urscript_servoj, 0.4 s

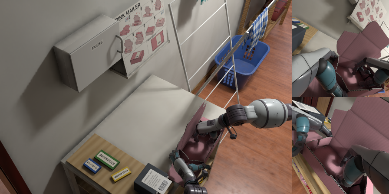R joints 27 36 -42 117 18 -66 29, 553 -86 804, 3 0 -100, 92 39 3, 20, tips 21 30 153, 22 86 155, 9 54 93. L joints 25 47 -53 106 24 -7 90, 549 40 813, 6 -90 -42, -100 -7 2, 119, tips 20 38 135, 29 -134 150, 6 -137 150. Torso joints 542. Base. Camera 249 826 2094, 41 -55 -73, -80 -60 0
servoj([0.4676, 0.6278, -0.7326, 2.0479, 0.3138, -1.1536, 0.5046]) # right
rq_move(212) # right
set_thumb([0.021, 0.030, 0.153]) # right
set_index([0.022, 0.086, 0.155]) # right
set_middle([0.009, 0.054, 0.093]) # right
servoj([0.4440, 0.8168, -0.9197, 1.8532, 0.4207, -0.1279, 1.5697]) # left
rq_move(0) # left
set_thumb([0.020, 0.038, 0.135]) # left
set_index([0.029, -0.134, 0.150]) # left
set_middle([0.006, -0.137, 0.150]) # left
set_torso([0.542])
set_base([0.000, 0.000, 0.0000])

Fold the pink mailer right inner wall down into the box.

servoj([0.4524, 0.6277, -0.7357, 2.0341, 0.2919, -1.1190, 0.5050]) # right
rq_move(201) # right
set_thumb([0.022, 0.025, 0.154]) # right
set_index([0.022, 0.087, 0.155]) # right
servoj([0.4425, 0.8147, -0.9113, 1.8590, 0.4188, -0.1369, 1.5698]) # left
set_thumb([0.021, 0.034, 0.137]) # left
set_middle([0.006, -0.137, 0.149]) # left
set_torso([0.541])
set_base([0.000, 0.000, -0.0001])
